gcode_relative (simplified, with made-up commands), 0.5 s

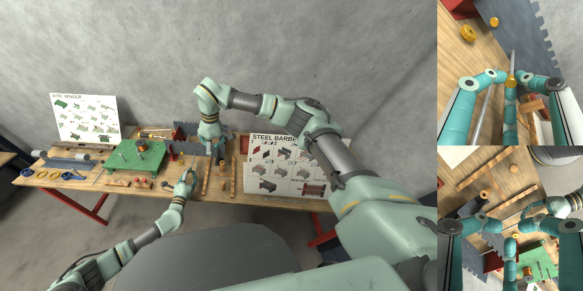R 522 -55 1072, 1 0 -100, -24 97 -1, 24, tips 0 -20 133, 18 10 133, -18 10 133. L 559 58 879, 95 -31 -7, 7 -2 100, 11, tips 0 15 146, 12 -6 145, -11 -6 146. Base. Camera 106 -13 1523, 68 -11 -72, -16 -99 0

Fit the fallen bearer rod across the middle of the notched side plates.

T1 G91 G1 X0.3 Y-0.3 Z-0.1 A0.0 B0.0 C0.0 S24.2
T2 G91 G1 X49.6 Y-14.3 Z-0.4 A0.0 B0.0 C0.0 S17.4
